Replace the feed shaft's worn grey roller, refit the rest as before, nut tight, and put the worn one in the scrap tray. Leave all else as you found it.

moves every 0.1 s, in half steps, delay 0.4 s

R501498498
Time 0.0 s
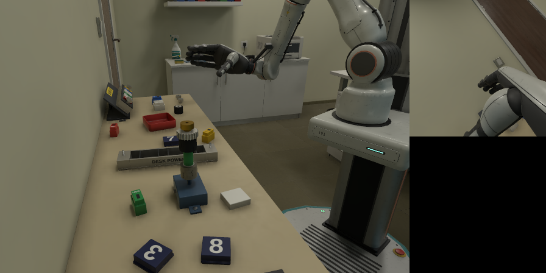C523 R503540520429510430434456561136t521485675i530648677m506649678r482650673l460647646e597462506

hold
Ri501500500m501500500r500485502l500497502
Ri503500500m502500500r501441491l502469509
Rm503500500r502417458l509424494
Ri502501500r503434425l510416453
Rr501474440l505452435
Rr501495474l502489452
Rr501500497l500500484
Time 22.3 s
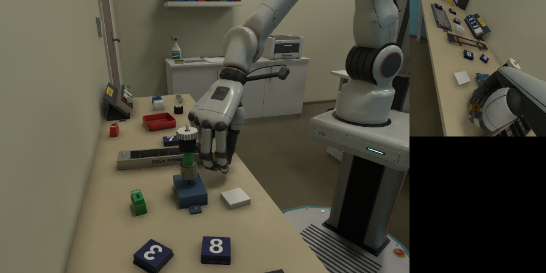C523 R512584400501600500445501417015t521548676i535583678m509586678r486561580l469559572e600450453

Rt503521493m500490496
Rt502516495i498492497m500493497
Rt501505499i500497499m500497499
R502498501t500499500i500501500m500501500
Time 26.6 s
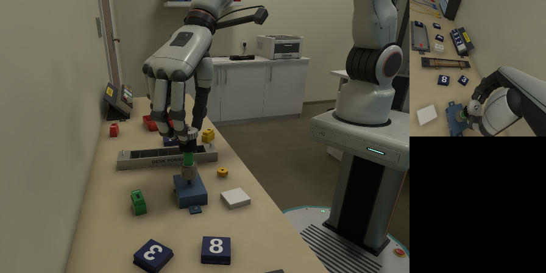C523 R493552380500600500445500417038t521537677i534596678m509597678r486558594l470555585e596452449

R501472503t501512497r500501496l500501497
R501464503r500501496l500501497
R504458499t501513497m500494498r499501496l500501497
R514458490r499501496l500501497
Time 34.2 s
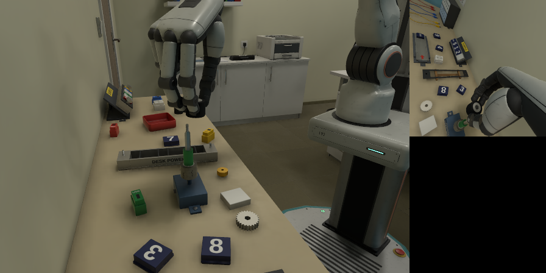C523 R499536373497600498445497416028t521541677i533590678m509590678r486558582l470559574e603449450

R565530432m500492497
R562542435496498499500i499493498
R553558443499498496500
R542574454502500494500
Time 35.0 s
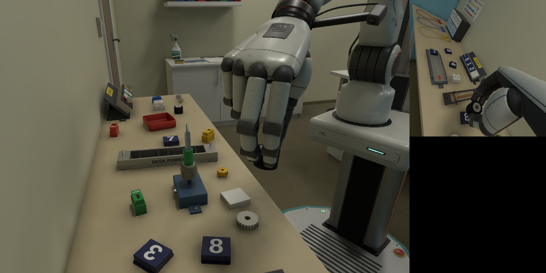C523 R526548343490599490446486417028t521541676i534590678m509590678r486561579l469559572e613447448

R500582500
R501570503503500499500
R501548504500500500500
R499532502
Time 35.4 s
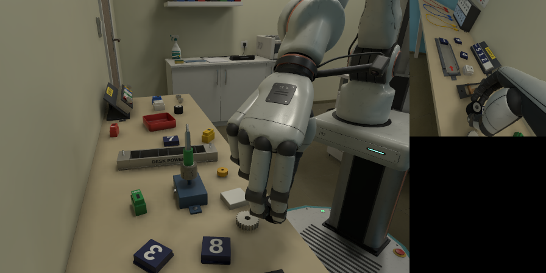C523 R529570340498600498445497416028t521541676i534590678m509590678r486561579l469559572e605451438

R499516502
Rt500510498i499495499m500495498
Rt500512497
Rt501513497i499494498m500494498
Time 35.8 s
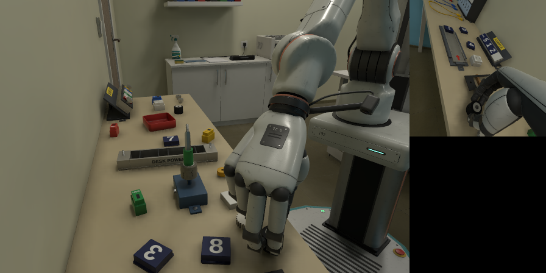C523 R529584340500600501445501416028t521541676i534590678m509590678r486561579l469559572e599456430

Rt501511498i499495499m500495499
R501500503t500504500i500499500m500498500
R501498503t500499500i500501500m500501500
Rt500499500i500501500m500501500
Rt500498500i500502500m500502500
Rt500498500i500503500m500503500
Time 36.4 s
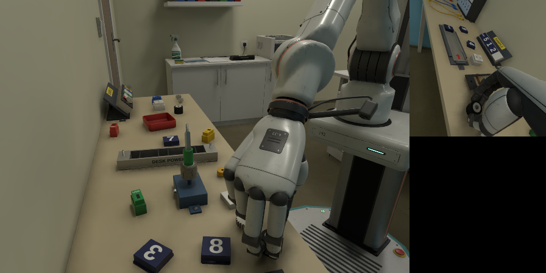C523 R529585340500600500445500416028t521540677i534590678m509590678r486561579l469559572e598457430

R501494503t500497500i500503500m500503500
R501476503t500499500i500503500m500503500r500499502l500499502
R501454503r500495505l501497507
R501430503495500502500r500497508l500498505
R502414505492500505500l501497505
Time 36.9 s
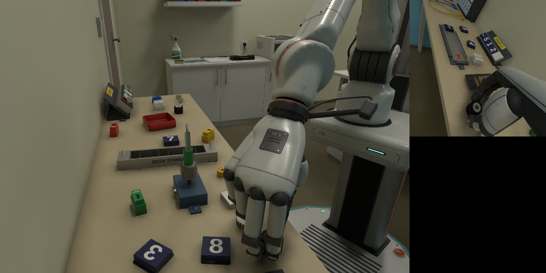C523 R529585340500600500445500416034t521538677i534592678m509593678r486561579l469559572e598457430

R501404509488500509500r500500503l501499506
R495400513487500512500r500500503
R482404527490500511500r500500503l500501504
R468414541493500508500r500500503l500500502
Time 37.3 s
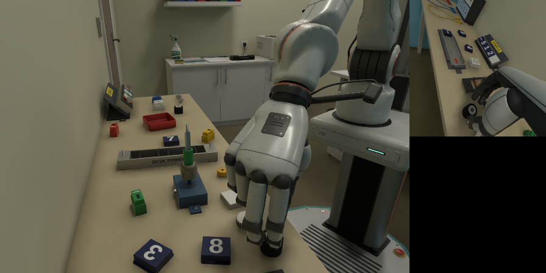C523 R529576340499600499445498416038t521537677i534595678m509596678r486557585l469557577e602454434

R452430555496500505500r500500503
R444448565r500500503
R436462570505500498500
R433474573511500493500l501500500
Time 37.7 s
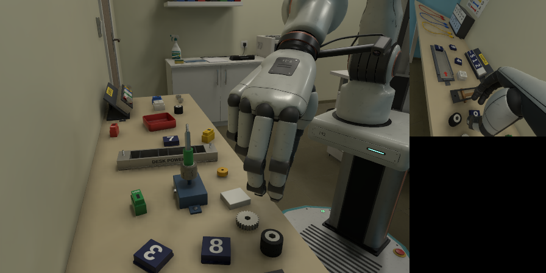C523 R527555342491599490446486417038t521537677i534595678m509596678r486557590l469556583e611448444

R428484574513500488500
R428492574514500486500
R430504575513500488500
R435518572510502491500
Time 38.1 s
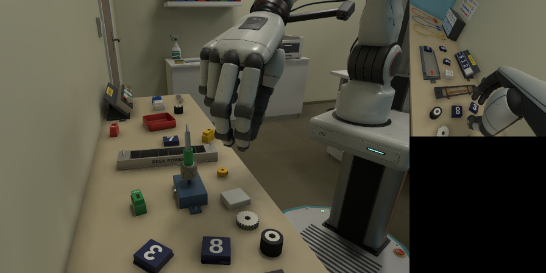C523 R515543355489599489446485417038t521537677i534595678m509596678r486557593l469555584e613447451

R452544555
R471566534
R488568515
R499552504
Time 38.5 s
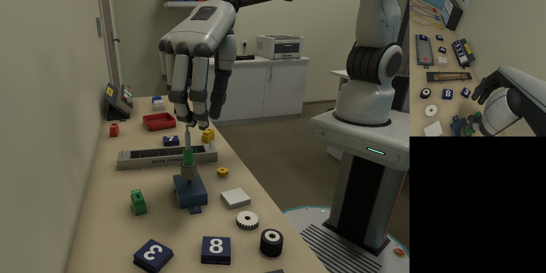C523 R500541372498600498446497416038t521537677i534595678m509596678r486557594l470555584e603449449

R504528501
R504508501
hold
hold
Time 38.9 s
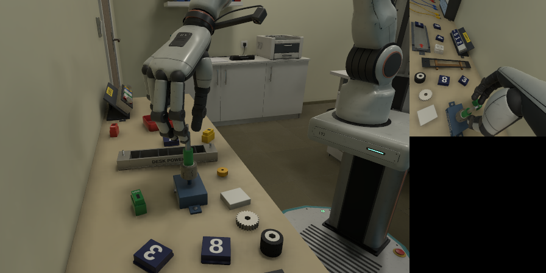C523 R493553380501600500445500416038t521537677i534595678m509596678r486557594l470555584e595452448

R502514501t500504500i500497500m500496500
R502528501t500506500i500495500m500494500
R502530501t500506500i500495500m500494500
R502522501t500505500i500495500m500494500
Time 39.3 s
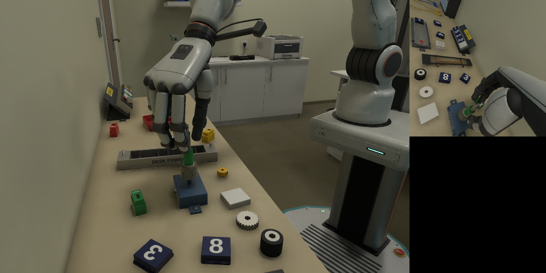C523 R493557380500600500445500417038t521537677i534595678m509596678r486557594l470555584e594453448

Rt500505500i500495500m500494500
R502502501t500505500i500495500m500494500
Rt500505500i500495500m500494500
Rt500505500i500495500m500494500
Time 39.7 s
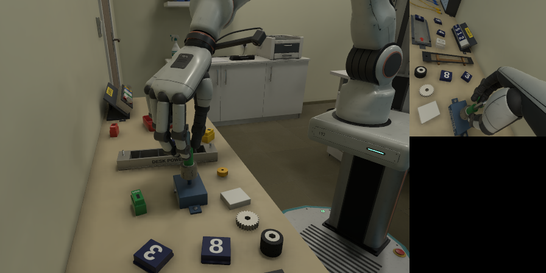C523 R493562380500600500445500417027t521542677i534591678m509590678r486557594l470555584e593454447

Rt500500499i500494500m500499499
Rt500500499i500494500
R501496503t500507498i499498499m500495498
R501488503t501514497i499498498m499492498r500501496l500501497
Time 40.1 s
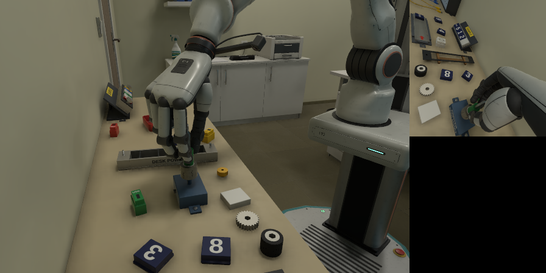C523 R493564380500600500445500417015t521548677i534585678m509583679r486557594l470555584e592454447

R501472503t502515497i499497498r500500496l501500496
R502454501i499495498r500500496l501501496
R502432501t501512497m500492497r500500496l501501496
R502416501r500500496
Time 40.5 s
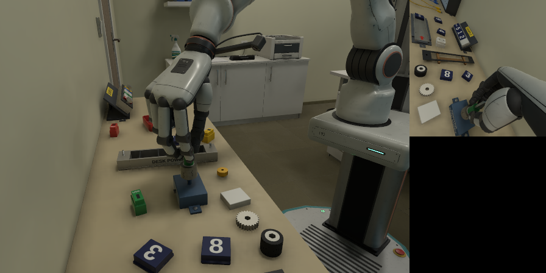C523 R493563380500600500445500417013t521547677i534580679m509582678r486557594l470555584e592454447

R502408501t500513496r499501496l500501497
R501416503t500515496i498494498m499491496r499501496l500501497
R490436509t500516495i498493498r500501496l500501497
R476458519r500501496l500501497
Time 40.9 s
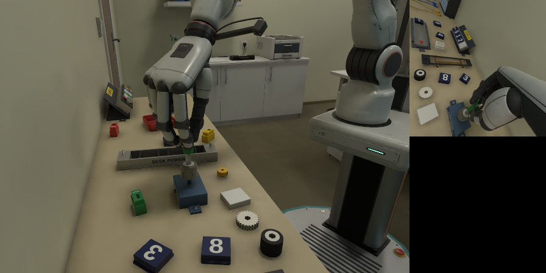C523 R493555380500600500445500417011t522550677i534582678m509581679r486557588l470557579e595452448

R452476533t500516495l500501497
R434490546t499511497i499494498m500492497r499502498
R431520549t499512496m500492496
R436548547t499514496i499493498m500491496r499502499
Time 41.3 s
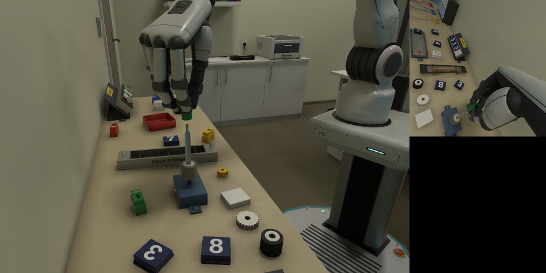C523 R492537380499600500445499417010t522550677i534582678m508581679r486558583l470558575e599450450

R456574533t500516495i498493497
R473590520
R490600511m500491496
R496600505
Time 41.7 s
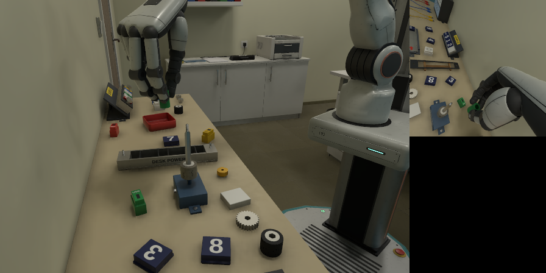C523 R479536389500600500445500416011t522550677i534582678m508581679r486560580l469559572e590454450

R502602501
R504600499
R504586501
R504572501
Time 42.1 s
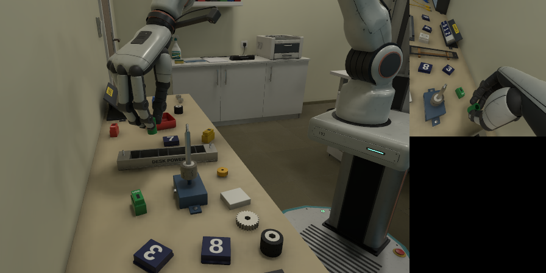C523 R472554394501600500445500416010t522550677i533581678m509581679r485560580l469559572e581459450

R503550499
R504534499
R502516501
Rt499512497i499495499m500493497r500501499
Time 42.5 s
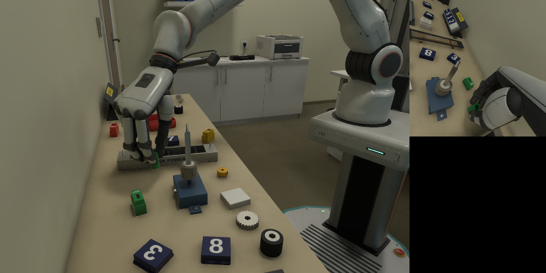C523 R472576394501600500445500417010t522550677i533581678m509581679r485560580l469559572e574464448

Rt499513496m500492497
Rt499515495i499494498m499492496
Rt499512496i499495498m499493497
R502500501t500504499i500499499m500498499
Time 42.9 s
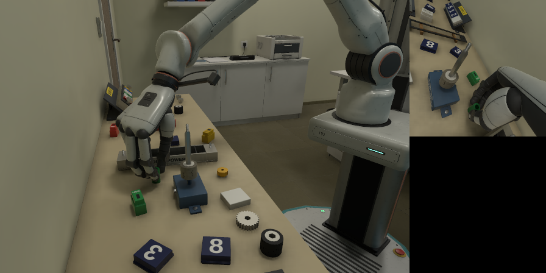C523 R472584394500600500445500417010t522549677i533581678m509581679r485560580l469559572e572467447

Rt500499500i500501500m501501500
R502498501t500499500i500502500m501502500
Rt500498500i500502500m500502500
Rt500498500i500503500m500502500
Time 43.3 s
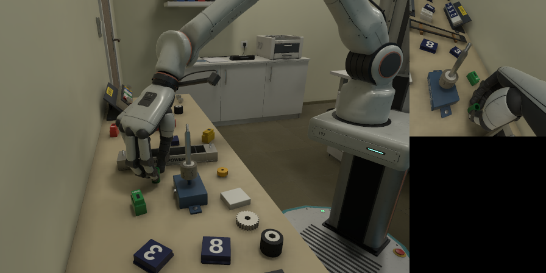C523 R472584394500600500445500417011t522549677i534581678m509581678r486561579l469559572e572467447

R504494501t500495500i500505500m500507500r500499502l500499502
R504474501t500491499i500510500m500511499
R502450501t500488499i500514500m500514499r500497508l501497507
R500422500t500487500i500514501m499514500r500498506l501498505
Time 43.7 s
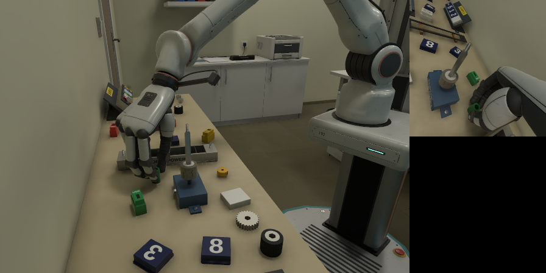C523 R471584394500600500445500417015t522547677i534584678m510583679r486561579l469559572e572467447

R500406500t500492500i500509500l502497505
R504394499m500504500r500498505l501498504
R510390497
R519392488r500500503l501500502
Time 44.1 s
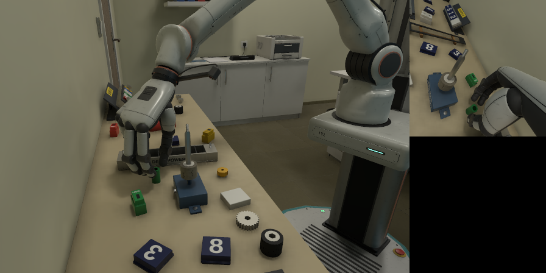C523 R472579394500600500445500417036t522538676i534594678m509595678r486559583l469557576e574465448

R534402478r500500503l501501502
R556428463r500501502
R575462451r500500502
R579510448l500501501
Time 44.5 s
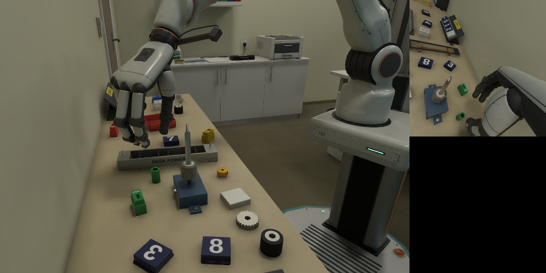C523 R472557394499600500445499417052t522530676i534603678m509604678r486556591l470554582e581459450

R568548454
R542578473
R516590491
R504580501
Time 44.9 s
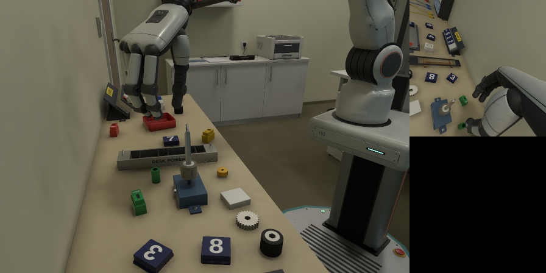C523 R483542386499600500445499417053t522530676i534603678m509604678r486557593l470555584e593453450

R501560503
R501530503
R501508503
hold
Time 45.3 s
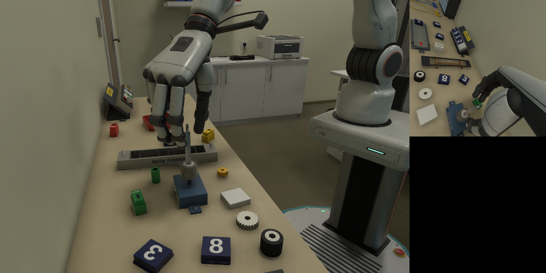C523 R493556380500600500445500417053t522530676i534603678m509604678r486557594l470556585e594453448

hold
R501510503t500502500i500498500m500497500
R501520503t500504500i500496500m500495500
R502524501t500504500i500496500m500495500
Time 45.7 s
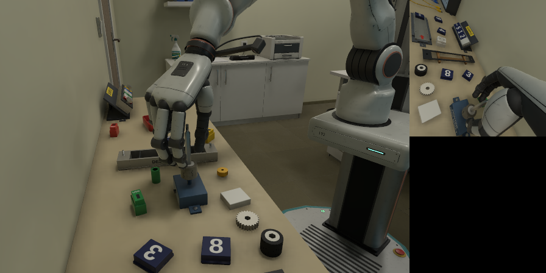C523 R493565380500600500445500417053t522530676i534603678m509604678r486557594l470556585e592454447

R502520501t500504500i500496500m500495500
R502516501500498500500t500503500i500496500m500495500
R502510501t499503500i500496500m500495500
R501504503t499503500i500496500m500495500
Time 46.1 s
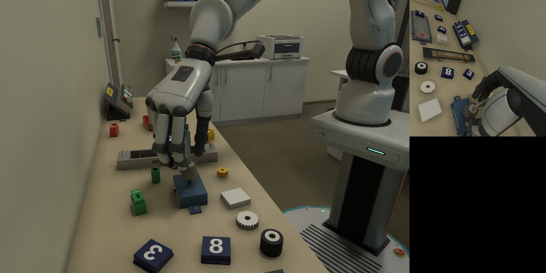C523 R493568380500600500445500417047t522532676i534600678m509600678r486557594l470556585e591455446

Rt500504500i500496500m500495500
Rt500504500i500496500m500495500
R502500501t500504500i500496500m500500499
Rt500504500i500496500m500501499
